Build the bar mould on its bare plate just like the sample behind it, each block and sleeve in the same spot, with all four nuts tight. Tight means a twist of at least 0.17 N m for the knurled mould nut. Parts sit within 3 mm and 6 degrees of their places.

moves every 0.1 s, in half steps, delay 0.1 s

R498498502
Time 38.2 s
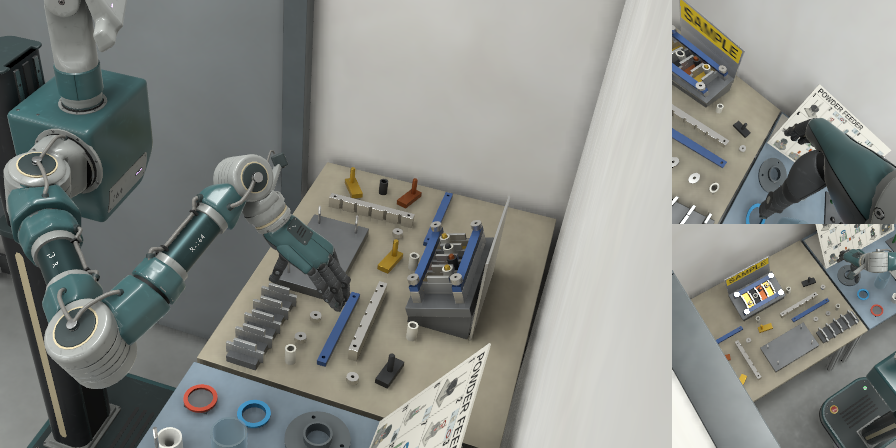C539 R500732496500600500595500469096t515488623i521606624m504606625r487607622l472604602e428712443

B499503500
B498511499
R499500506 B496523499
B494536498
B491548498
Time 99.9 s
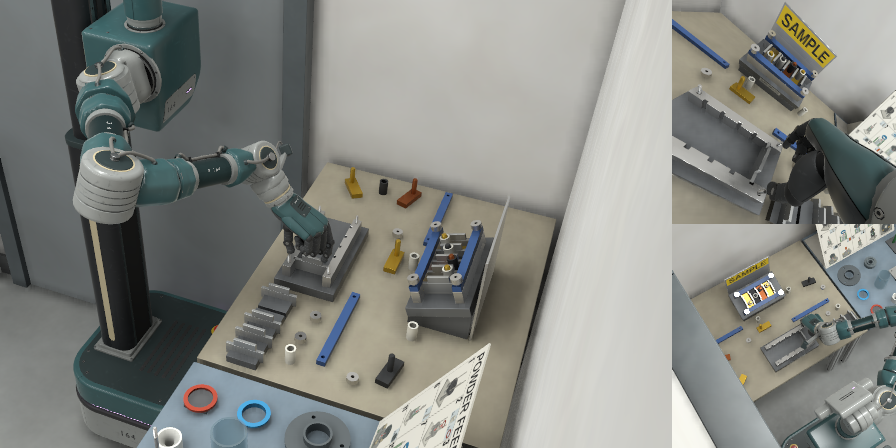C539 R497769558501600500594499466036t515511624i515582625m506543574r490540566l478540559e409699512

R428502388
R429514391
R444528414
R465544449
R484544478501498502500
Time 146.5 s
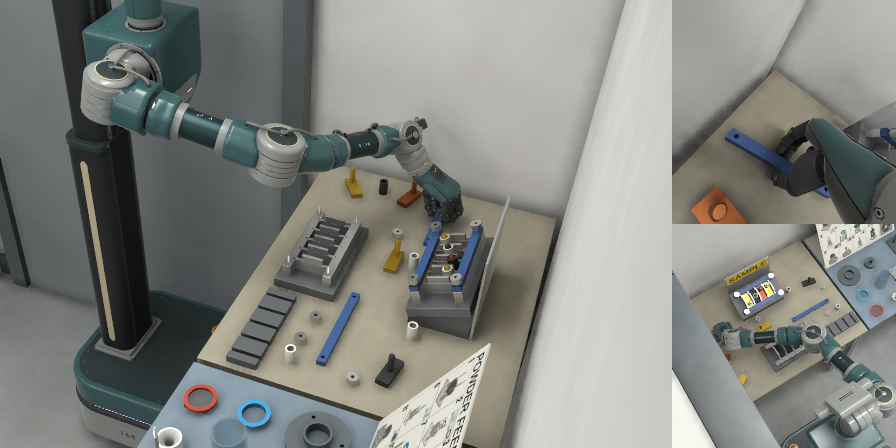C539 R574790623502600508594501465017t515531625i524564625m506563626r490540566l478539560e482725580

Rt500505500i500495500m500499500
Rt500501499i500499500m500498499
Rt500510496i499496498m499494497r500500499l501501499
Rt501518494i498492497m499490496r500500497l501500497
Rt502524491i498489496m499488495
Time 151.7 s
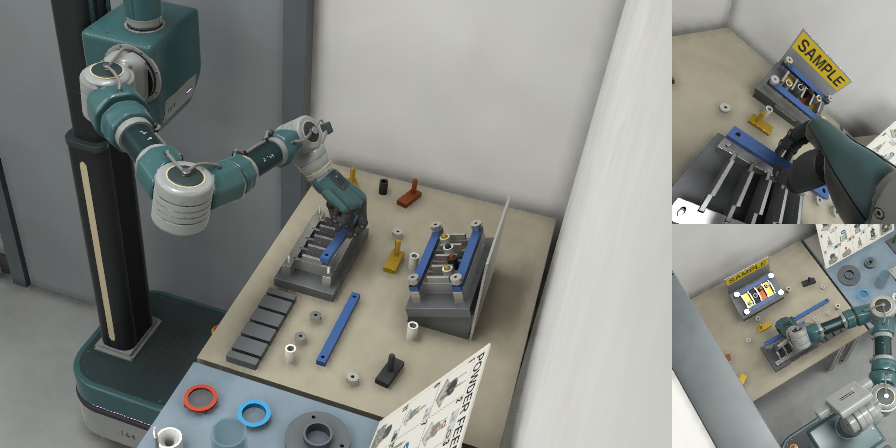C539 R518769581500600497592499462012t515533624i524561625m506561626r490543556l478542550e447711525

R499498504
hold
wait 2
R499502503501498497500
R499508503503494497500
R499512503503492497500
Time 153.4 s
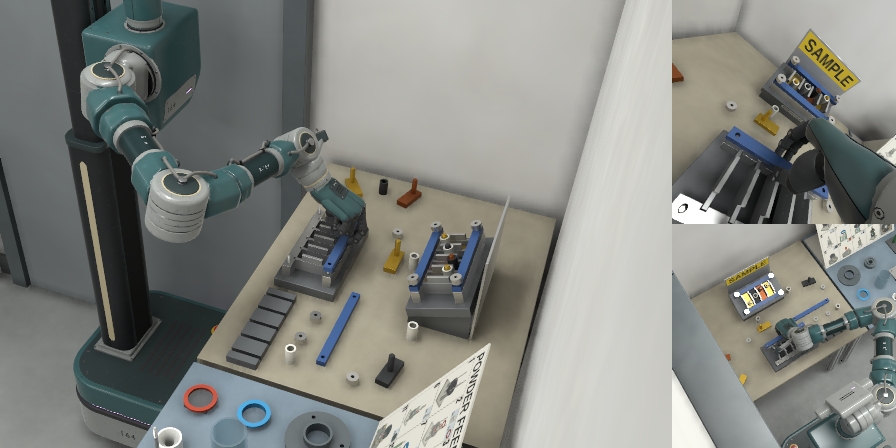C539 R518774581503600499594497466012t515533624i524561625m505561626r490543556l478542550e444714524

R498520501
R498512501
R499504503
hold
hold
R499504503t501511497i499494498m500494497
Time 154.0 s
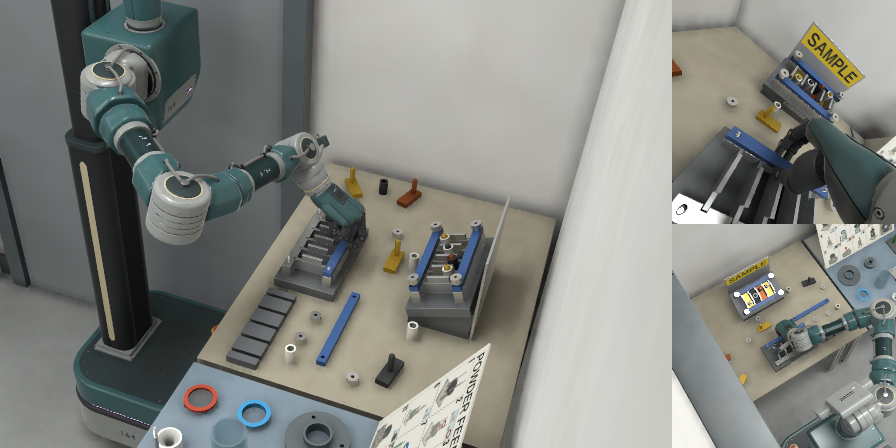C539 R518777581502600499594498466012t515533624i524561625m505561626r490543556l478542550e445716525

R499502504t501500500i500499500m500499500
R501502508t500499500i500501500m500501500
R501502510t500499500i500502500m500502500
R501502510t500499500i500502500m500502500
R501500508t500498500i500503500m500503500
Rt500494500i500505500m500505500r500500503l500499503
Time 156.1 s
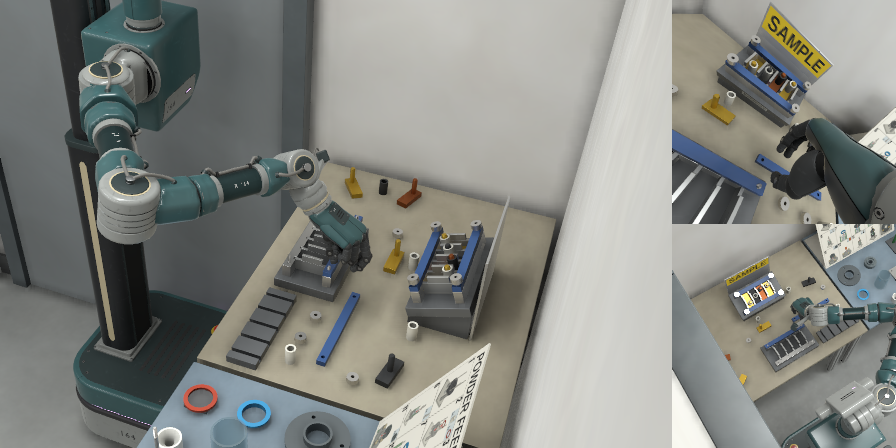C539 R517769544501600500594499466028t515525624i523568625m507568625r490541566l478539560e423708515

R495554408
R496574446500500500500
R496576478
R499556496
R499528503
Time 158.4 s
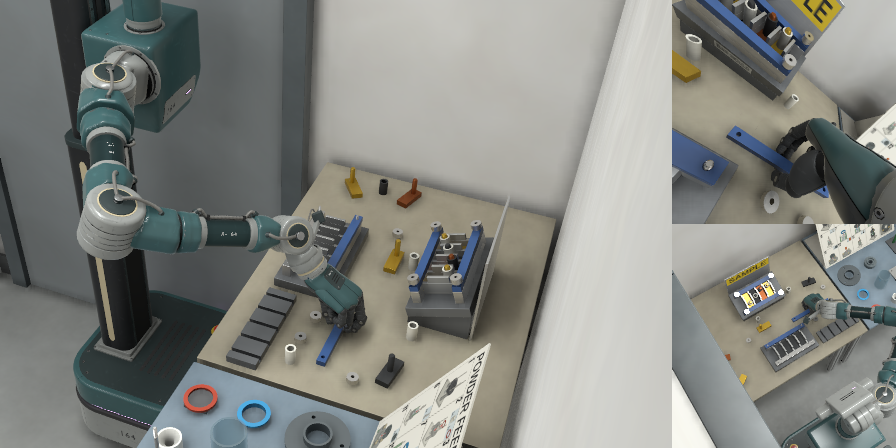C539 R517790534501600501594500465020t515529624i523565625m507564625r490541566l479539560e419716514

Rt500504500i500496500m500496500
R498498501t500504500i500496500m500501500
Rt500501500i500499500m500499500
Rt501509497i500496499m499495498r500500498l500501499
Rt502517494i499492497m499491497r500500497l501500497
Rt502522491i498489496m499489495l501501497
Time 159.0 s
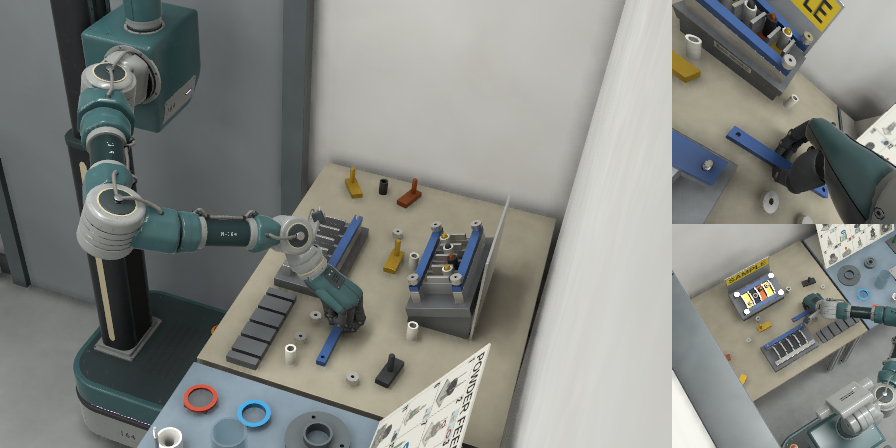C539 R517790534501600501594500465014t515533624i524562626m506563625r490541565l478539559e419716514

R499498503t502521492r500500497
Rt502521492i498489496m500489495r500500497l501500497
Rl500500498
Rr500500497l500500498
Rm499489496r500500497l500500498
hold
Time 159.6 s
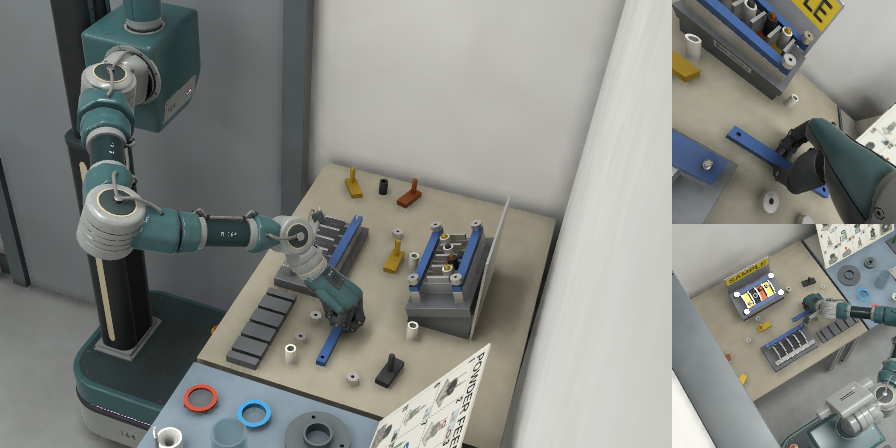C539 R517790534501600501594500465012t515534624i523562625m507562625r490541560l479540554e419716514

Rr500501497l500501498
hold
R499496503
Rr499501499l500501499
hold
hold
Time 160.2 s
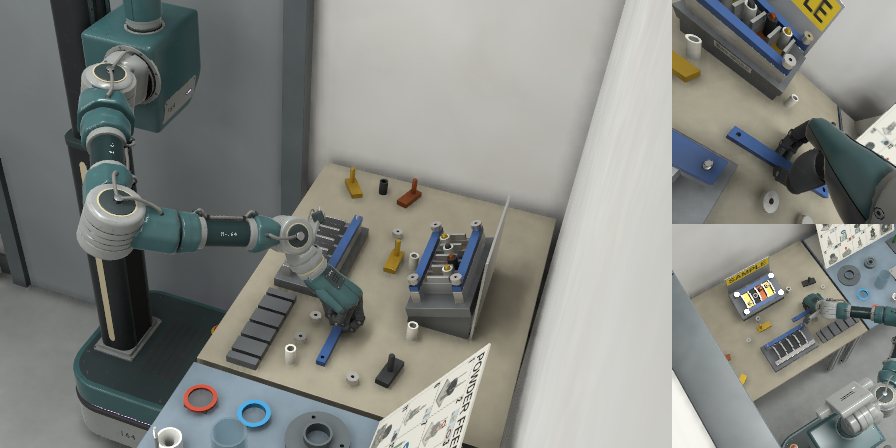C539 R517790534501600501594500465012t515534624i523562625m507562625r490542557l478541551e419716514

R499494503e504490501
R499492503e504490501
R499488503
R499488503
R499484503
R499486504
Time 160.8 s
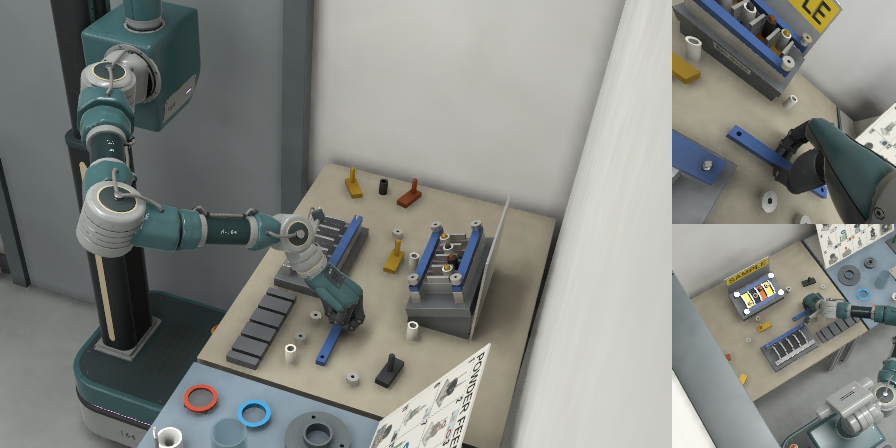C539 R517788534501600501594500465012t515534624i523561625m507562625r490542556l478541551e419714514

hold
R499492503
hold
hold
hold
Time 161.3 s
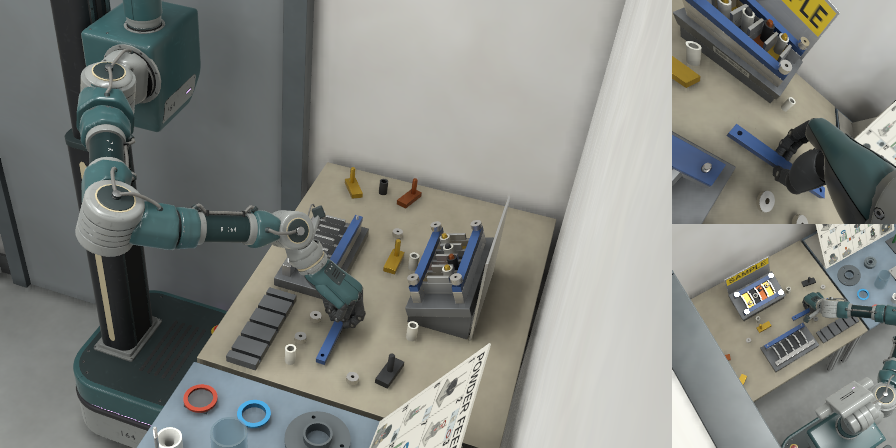C539 R517787534501600501594500465012t515534624i523561625m507562626r490542556l478541551e419714514

R499474503
R499448503
R498424505500496500500
R495420510500488500500
R491424522498466501500
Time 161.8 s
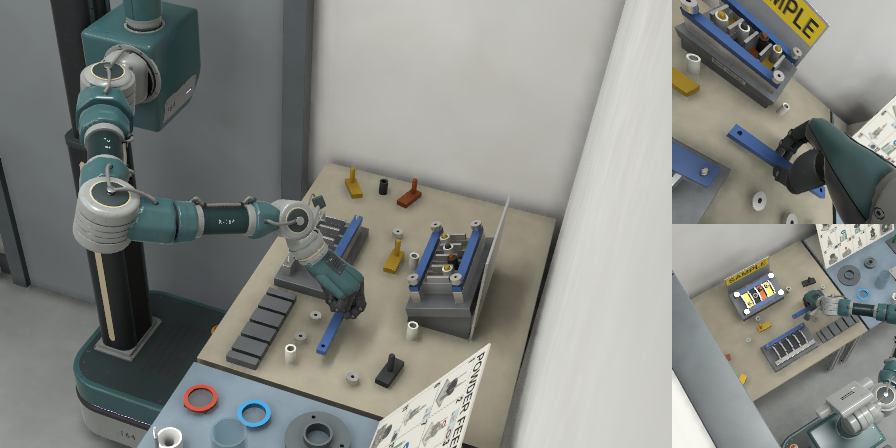C539 R516777535501600501594500467012t515534624i523561625m507562626r490542556l478541551e416710513

R487436534498444501500
R483456542498428501500
R483474547497422499500e484488497
R481488547497420499500e493494498
R481494547499420498500e504500501
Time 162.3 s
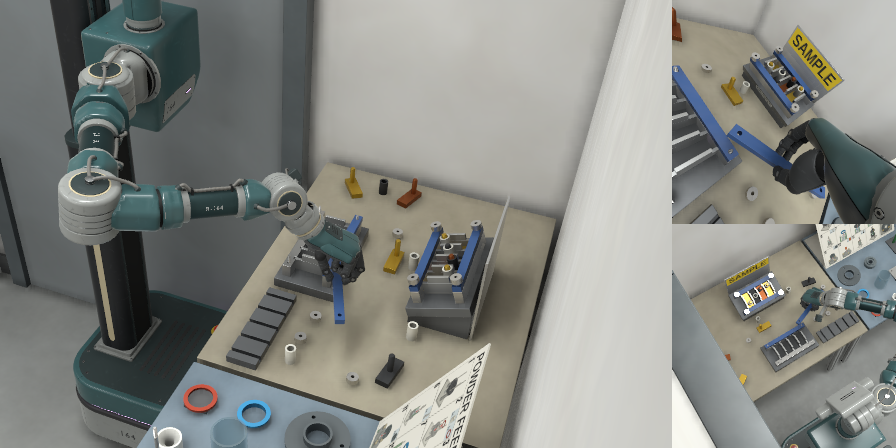C539 R513765543501600499598499519012t515534624i523561625m507562626r490542556l478541551e412706513

R481498547500420500500e513506502
R483498547500420500500
R481498547499420498500
R481500547499420498500
R481498547499420498500
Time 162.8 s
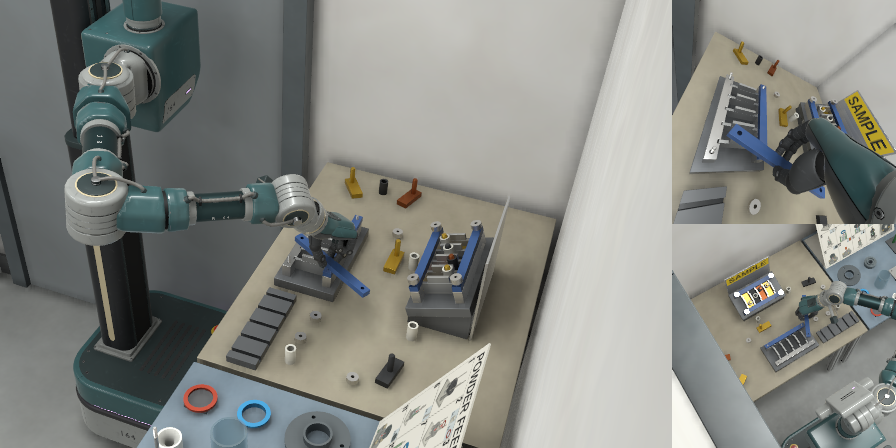C539 R509765554503600499564498577012t515534624i523561625m507562626r490542556l478541551e417709513

R481500547500420500500
R481498547499420498500e554506515
R481500547499420498500
R483498547499420498500
R482498545502420499500
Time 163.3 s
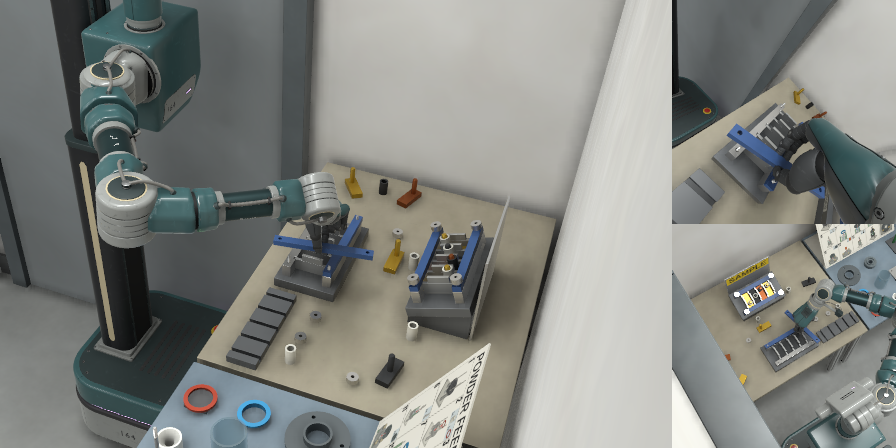C539 R504765565505600502500498600012t515534624i523561625m507562626r490542556l478541551e430711517

R482496545502420499500e565502528
R480498545500420500500
R481498547500422500500
R483500547502422499500t501521492m499488494r500501499
R482504545502422499500e561504540
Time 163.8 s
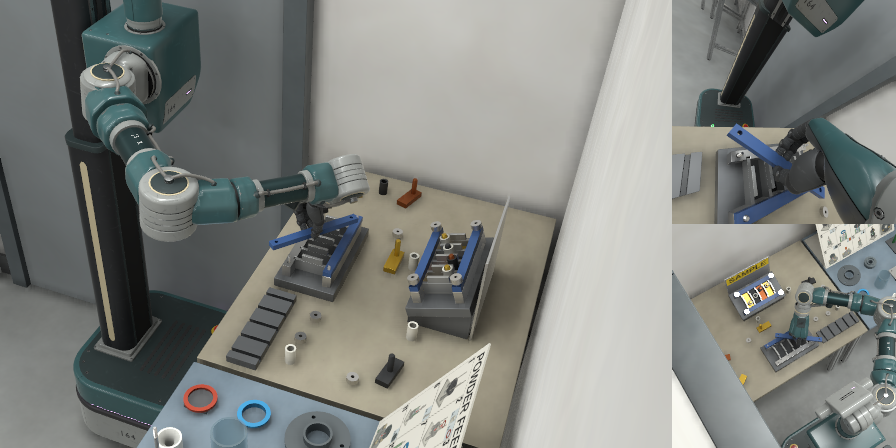C539 R500765576504600506437497577012t515534624i523561625m506562626r490542556l478541551e446713525

R483508542500426500500e556498539
R487512534500440500500
R490518525500458500500
R494512513501478502500
R496504506
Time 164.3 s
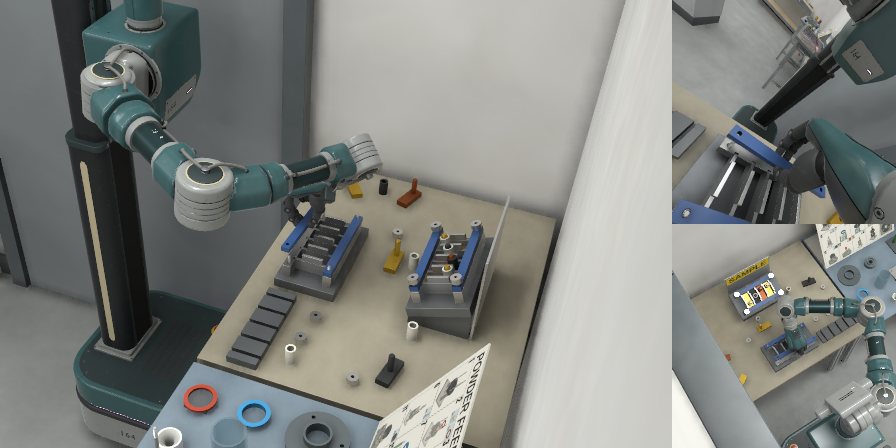C539 R497769584500600509407497536012t514534624i523561625m506561625r490543556l478541551e456714532

R499496503500500500500
hold
hold
hold
R501504502500500500500
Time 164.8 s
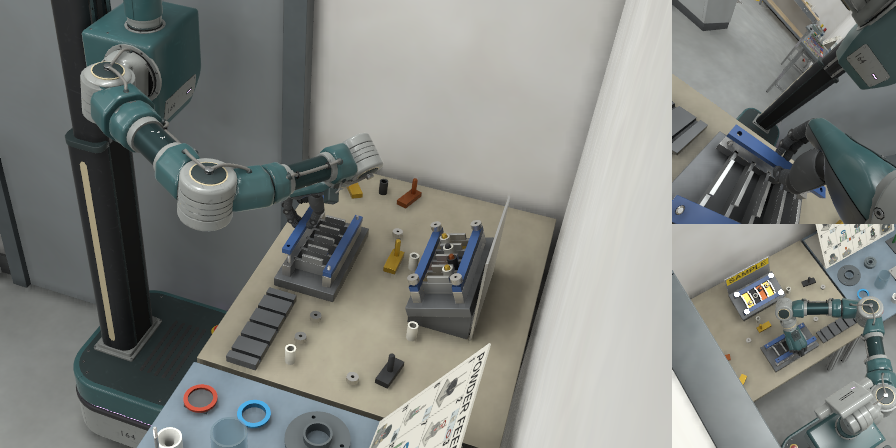C539 R497769585500600509406497535012t514534624i523561625m506561625r490543556l478541551e456714532

R501510502501500502500
R501514502
R499514503
R499512503
R499510503
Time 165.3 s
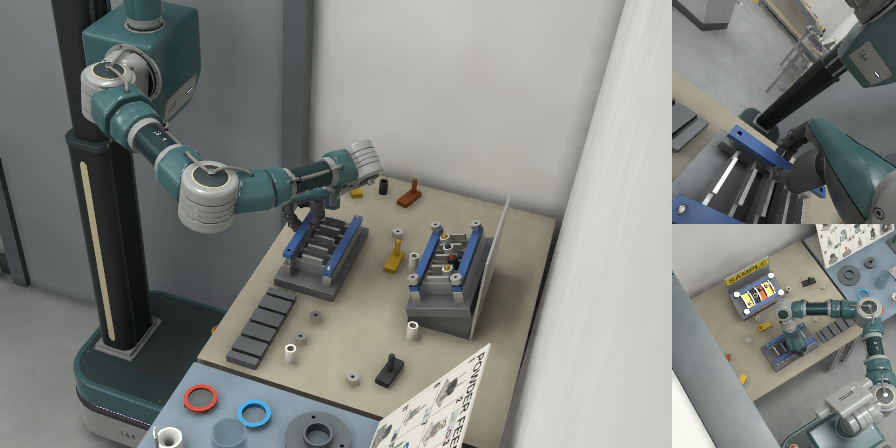C539 R497773585499600509406496535012t514534624i523561625m506561625r490543556l478541551e456716533

hold
R499500503
hold
hold
hold
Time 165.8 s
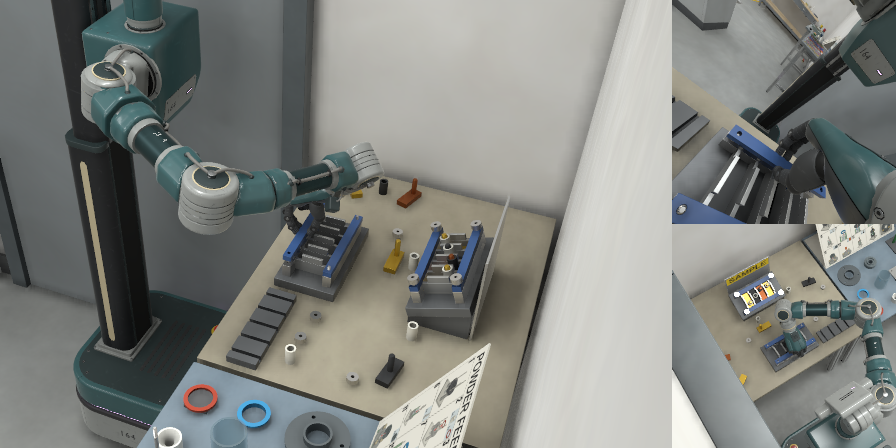C539 R497774585499600509406496535012t514534624i523561625m506561625r490543556l478541551e456716533

R499508503498498501500
R499518503
R499520503
R499512503
hold
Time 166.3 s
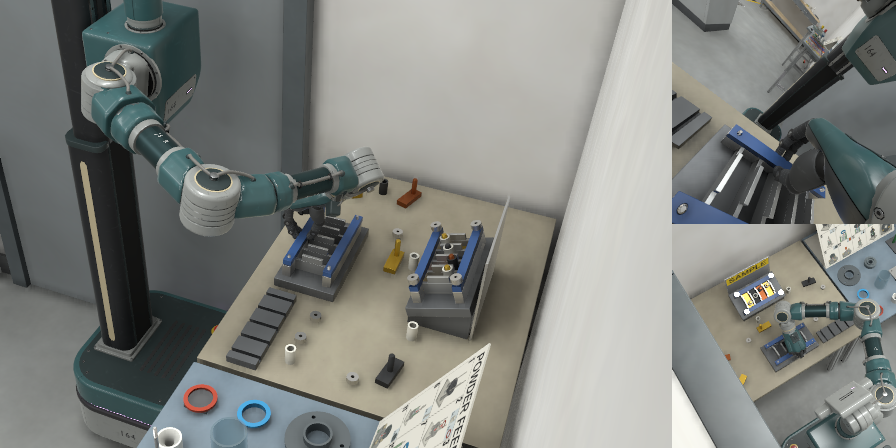C539 R497777585498600508406496534012t515534624i523561625m506561625r490543556l478541551e457718533

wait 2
R501502502t500511497i499495499m500494498
R500502500t500499500i500499500m500499500
R497500497i500501500m500501500
R496502495t500498500i500501500m500501500
R495502493t500498500i500502500m500502500
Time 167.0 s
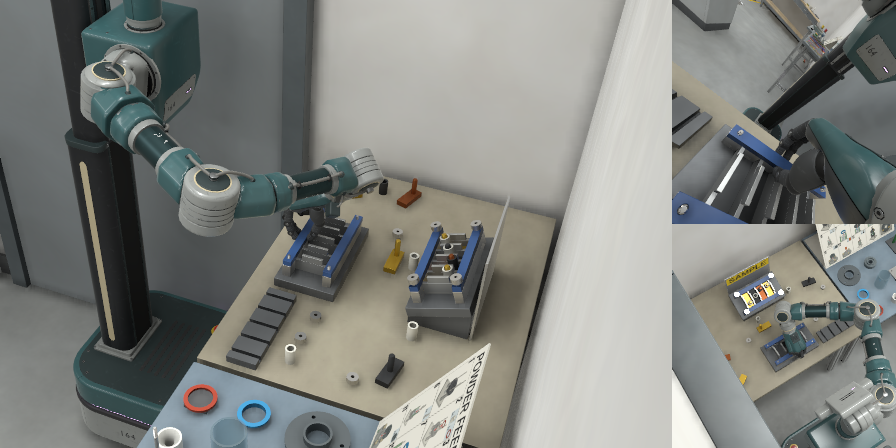C539 R497777584499600508406496534016t514532624i523563625m506563626r490543556l478541551e456718533

R496500495t500498500i500503500m500503500
Rt501495500i500505500m500505499r500500503l500499502
Ri500503500m500503499r500499504l501498505
Rm500502500r500498507l500499504
hold
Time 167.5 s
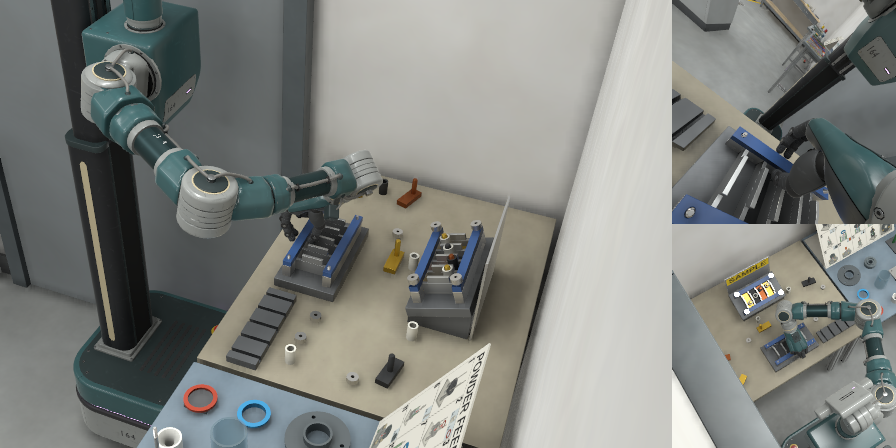C539 R496777583499600508406496534025t515527624i523568625m506568625r490542559l478540554e456718533

Rt500499500r500501503l500500502
Rr500500502
Rr500500502
R499486498500504500500t500497500i500503500m500502500r500499503l501500502
R502464493500512500500r500500502e492478490
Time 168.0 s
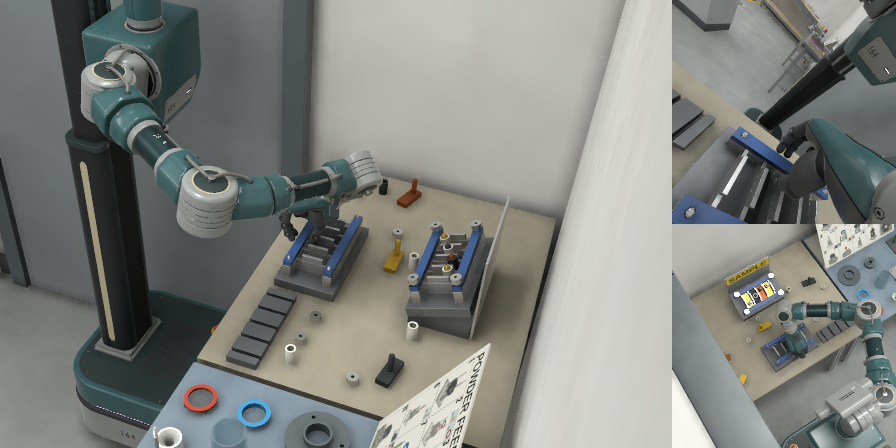C539 R496777583499600508406496535027t515525624i523568625m506568626r490541565l478540557e455718532

R505452473497536499500r500499501e471470472
R508456444496570499500l500500501e441476453
R511470418496598499500l500499501e415486441
R514484408498610501500e403494443
R516494407498612501500e404496451
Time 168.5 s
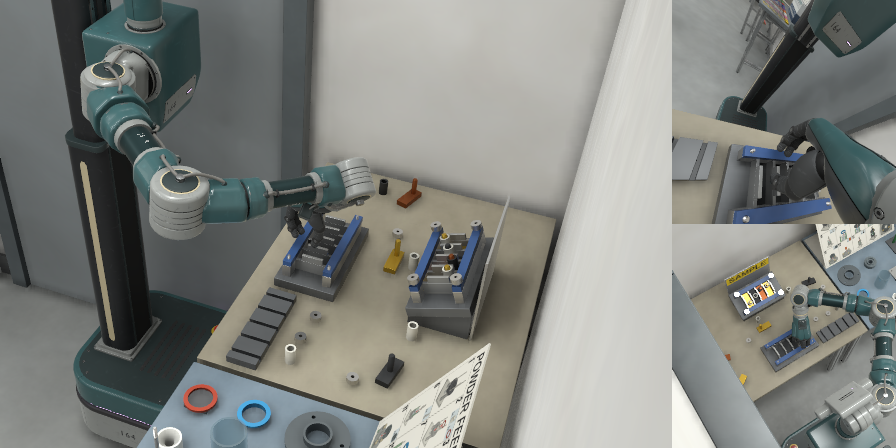C539 R499768568503600505443497582032t515523624i523570625m506570626r490540566l478539559e440713522

R516500409496612501500e402494458
R516502409496610501500e409494466
R516506407497610503500e412498474
R517524416499602503500e426502482
R513554430499586503500e447506489
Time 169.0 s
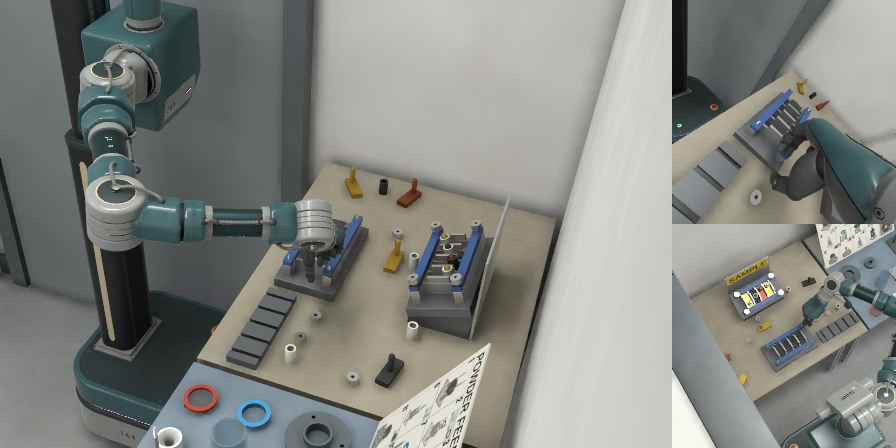C539 R504770544501600501534499594032t515523624i523570625m506570626r490540566l478539560e418712514

R507572455498558501500
R503572480497528499500
R499554498
R499528504
hold
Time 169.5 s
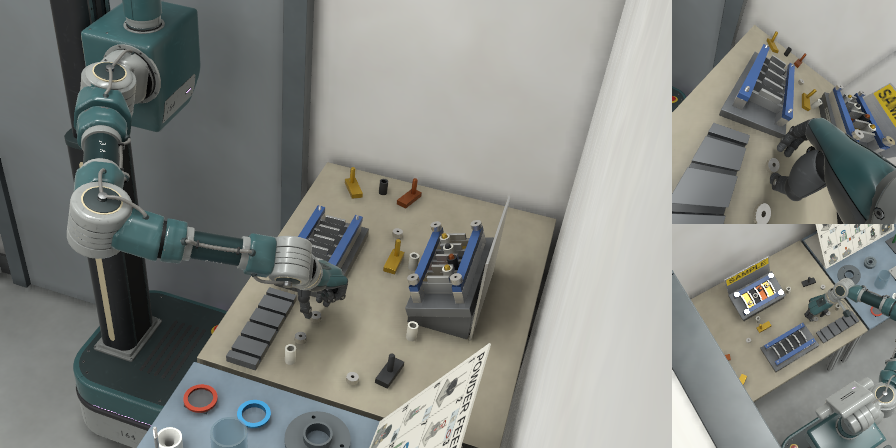C539 R505784538501600500558499582032t515523624i523570625m506570626r490540566l478539560e415715513

R499498503500500500500
hold
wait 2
R499508503
R499518503
R497526503
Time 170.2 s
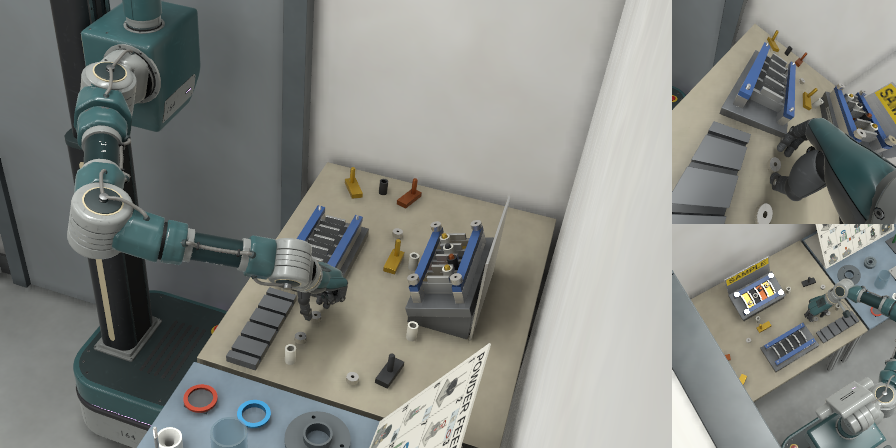C539 R505786538501600500558499582032t515523624i523570625m506570626r490540566l478539560e415716514

R499524503
R499516503
hold
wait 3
Rt500505500i500495500m500494500
hold
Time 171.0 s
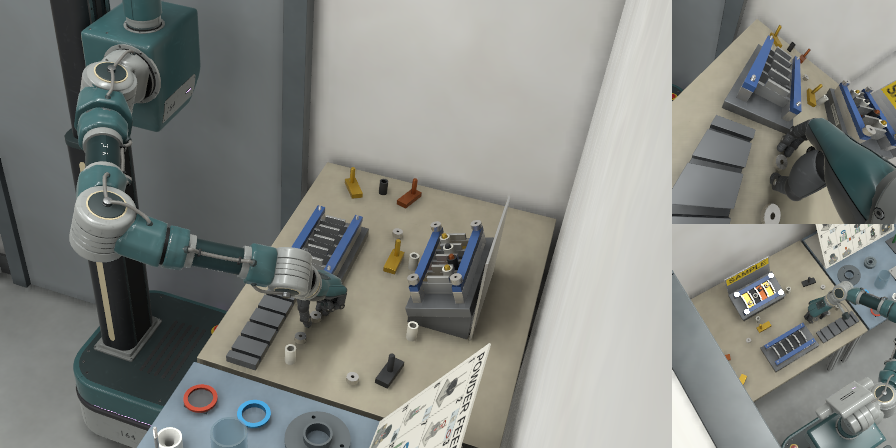C539 R505789538501600500558499582032t515523624i523570625m506570626r490540566l478539560e416717514

Ri500495500m500494500
Rt500504500i500495500m500494500
Rt500503500i500495500m500494500
Rt500504500i500495500m500494500
Rt500499500i500494500m500499499
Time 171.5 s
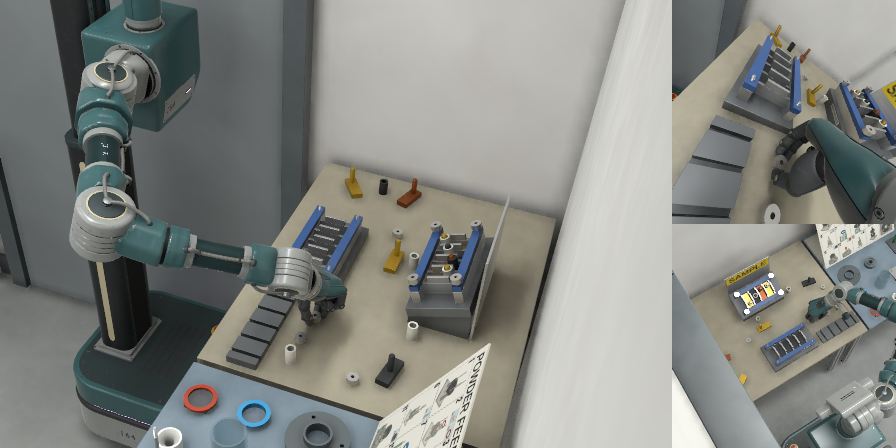C539 R505789538501600500558499582017t515529624i523562626m506561626r490540566l478539560e416717514

Rt500501500i500498500m500498499
Rt500506499i500498499m500496498
Rt501511497i500498498m500494498r500500497l501501498
Rm500495498
Ri499496499r500500497l501501497
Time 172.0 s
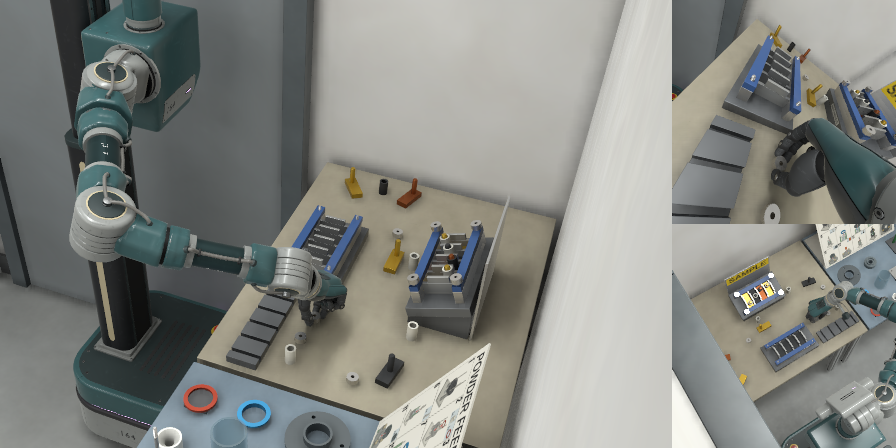C539 R505789538501600500558499582015t515530624i524560625m507559626r490540565l479539558e416717514

Rm499494498r500500497
Rr500500497l500500498
Rt500509498r500500497l500500498
R499494503
R499474503m500495498r500501497l500501498
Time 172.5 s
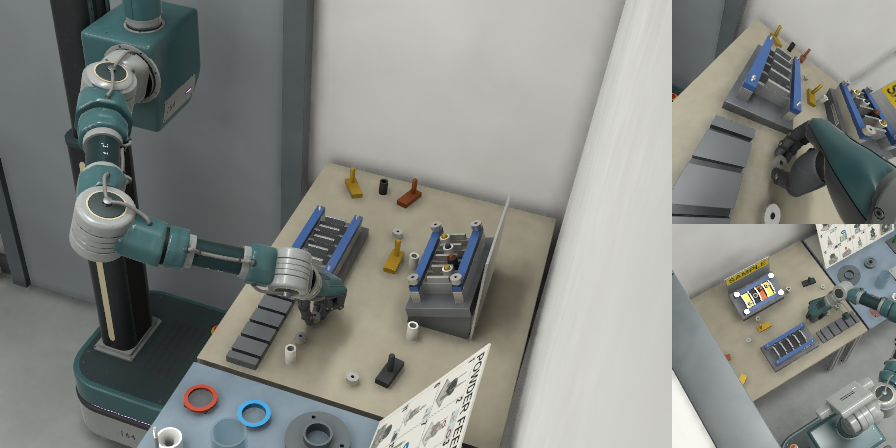C539 R505789538501600500558499582014t516530624i523560625m506559626r490540560l479540555e416717514

R499450503
R499428504
R499420509r500501498l500501498e494468496
R499418528e492470496
R499426551500502500500e495476498
